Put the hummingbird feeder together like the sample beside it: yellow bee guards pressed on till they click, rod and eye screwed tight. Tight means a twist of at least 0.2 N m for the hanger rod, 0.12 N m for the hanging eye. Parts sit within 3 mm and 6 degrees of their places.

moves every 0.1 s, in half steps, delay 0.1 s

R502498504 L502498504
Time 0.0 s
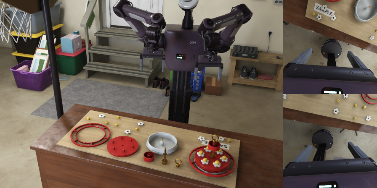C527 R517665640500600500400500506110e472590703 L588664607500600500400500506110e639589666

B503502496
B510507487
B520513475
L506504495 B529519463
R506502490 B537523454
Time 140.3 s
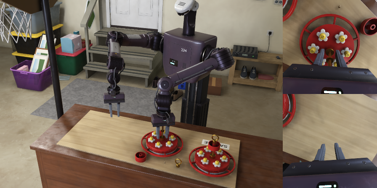C527 R466715597503598480401500486027e461633684 L528723560500600500406500465033e596622574

L501500502500396500500
L503498501500396500500
L501498502500394500500
L502498504498394501500e500518496
L502498504498396501500
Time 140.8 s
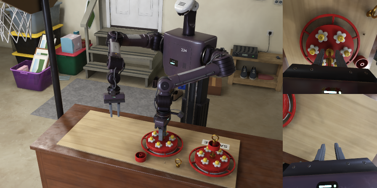C527 R466715597503598480401500486027e461633684 L529723560500600500479500402033e598628571

L502498504500396500500
L502500504500396500500e492516497
L501500502500396500500e489502501
L501498502500394500500
L501498502500394500500e492500502
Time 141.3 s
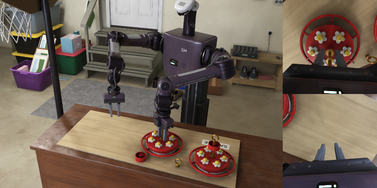C527 R466715597503598480401500486027e461633684 L529723560500600500571500429033e599631570

L501498502500396500500
L499496503498396501500e494500501
L502500504500394500500e492496502
L501498502500394500500
L504498503499396498500e489504501
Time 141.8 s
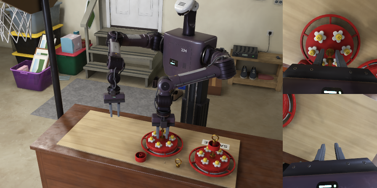C527 R466715597503598480401500486027e461633684 L528723560500600500598500522033e599631571

L502498504500396500500
L499498503500396500500e492498502
L503500501500394500500e492498502
L501498502500394500500e492498502
L502500504500394500500e494500501
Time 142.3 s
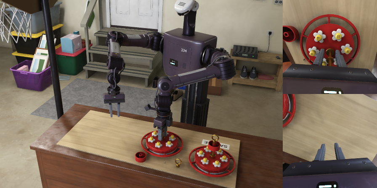C527 R466715597503598480401500486027e461633684 L529723560500600500535500594033e599631571

L500498504500396500500
L502498504500396500500e489502501
L501498502500394500500
L501498502500396500500e490496503
L504500503500396500500
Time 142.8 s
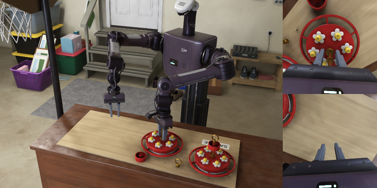C527 R466715597503598480401500486027e461633684 L529724560500600500440500580033e599631571

L501496502500396500500e493510499
L501500502500402500500
L501498502500438500500
hold
hold
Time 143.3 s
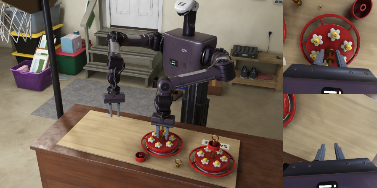C527 R466715597503598480401500486027e461633684 L529723560500600500403500525033e599633570

hold
L500498504500500500466
hold
hold
hold
hold
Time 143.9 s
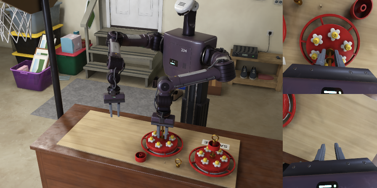C527 R466715597503598480401500486027e461633684 L528723560500600500403500525025e599633570

hold
L501500502498510501500
L501500502498524501500
L501500502500550500500
L501500502500584500500e491484505
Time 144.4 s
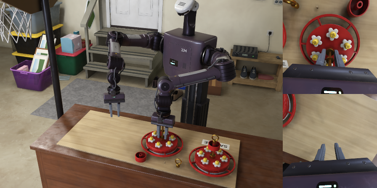C527 R466715597503598480401500486027e461633684 L528723560500600500410500544025e599633570

L501500502500604500500
L501500502500608500500
L501500502500610500500e486480507
L501500502500610500500
L501500502500610500500
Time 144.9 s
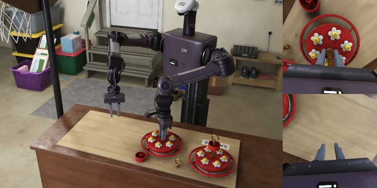C527 R466715597503598480401500486027e461633684 L528723560500600500491500600025e597627572

L501500502500610500500e485478510
L502500504500610500500e489490506
L502500504500610500500e493506499
L502500504500610500500
L502500504500610500500e489504501
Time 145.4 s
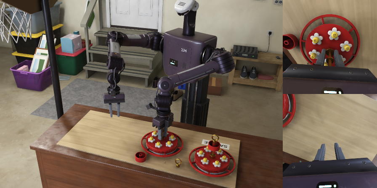C527 R466715596503598480401500486027e461633684 L528723560500600500582500558025e597624573

L502500504500610500500
L502500504500608500500e491506500
L502500504500610500500
L502500504500610500500e495510498
L502500504500610500500
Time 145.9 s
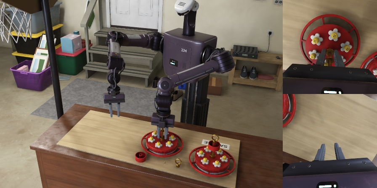C527 R466715597503598480401500486027e461633684 L528723560500600500591500459025e597624573

L502500504500610500500e493506499
L502500504500610500500
L501500502500610500500e491506500
L501500502500610500500
L501500502500610500500e495508498
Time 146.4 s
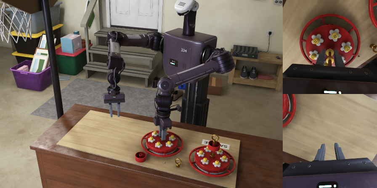C527 R466715597503598480401500486027e461633684 L528723560500600500510500400025e596624573

L501500502500610500500
L501500502500610500500e493506499
L502498504500610500500
L501498502500608500500e491506500
L501498502500610500500
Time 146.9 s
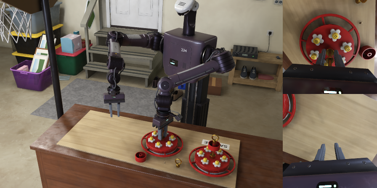C527 R466715597503598480401500486027e461633684 L528723560500600500419500441025e597624573

L501498502500610500500
L501498502500586500500
L501498502500540500500
hold
hold
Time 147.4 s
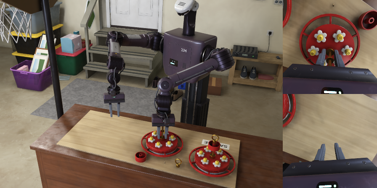C527 R466715597503598480401500486027e461633684 L528724560500600500400500497025e596621574

L501498502500500500510
L501498502500500500509
hold
hold
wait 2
L502498504500492500500
